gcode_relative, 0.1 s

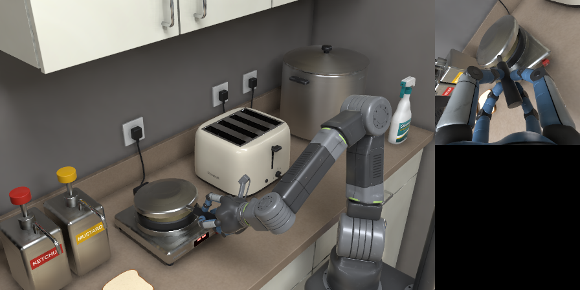R 279 -314 151, -1 -87 -50, 0 50 -87, 23, tips 0 -19 144, 17 1 143, 2 20 144, -20 0 144. Camera 978 410 942, -62 -61 -50, -70 72 -1

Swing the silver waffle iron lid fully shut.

G91 G1 X0.7 Y0.6 Z-2.9 A0.0 B0.0 C0.0 S7.8
M100 (index) -0.7 2.1 -0.2
